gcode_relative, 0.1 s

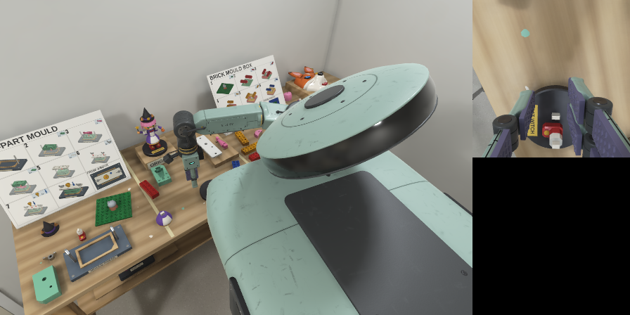R 588 144 104, 0 0 -100, 100 -5 0, 31. Base. Camera -115 249 840, 69 -27 -67, -37 -93 -1

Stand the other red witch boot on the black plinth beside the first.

G91 G1 X-1.2 Y27.7 Z1.1 A0.0 B0.2 C0.9 S31.4
